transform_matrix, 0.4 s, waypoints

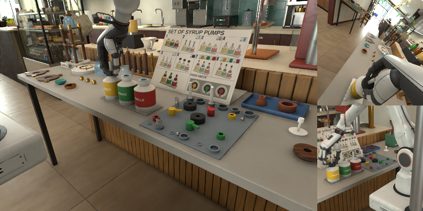R 590 99 123, -1 0 -100, 24 97 0, 40, tips 21 35 176, 34 97 178, 9 96 178, -13 57 86, -29 57 77. Base. Camera 19 -576 338, 73 55 -41, 59 -81 -4
matrix: -0.972 0.236 -0.013 0.590 0.236 0.972 0.000 0.099 0.012 -0.003 -1.000 0.123; gripper: 0.040; thumb: 0.021 0.035 0.176; index: 0.034 0.097 0.178; middle: 0.009 0.096 0.178; ring: -0.013 0.057 0.086; little: -0.029 0.057 0.077
base: 0.000 0.000 0.000

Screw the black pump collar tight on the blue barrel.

matrix: -0.631 0.775 0.005 0.588 0.775 0.631 0.000 0.098 -0.003 0.004 -1.000 0.123; gripper: 0.025; thumb: 0.023 0.049 0.173; index: 0.033 0.089 0.176; middle: 0.008 0.089 0.175; ring: -0.015 0.058 0.082; little: -0.030 0.058 0.073
